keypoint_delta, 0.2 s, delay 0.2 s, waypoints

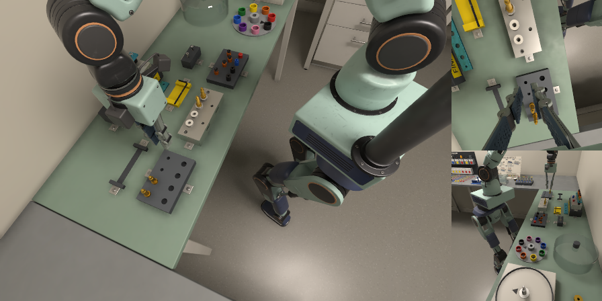R -178 449 253, 0 100 0, 92 0 -38, 20. Camera 1430, -5 90 44, 100 5 0

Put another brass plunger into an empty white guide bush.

R469515433498500498498501498
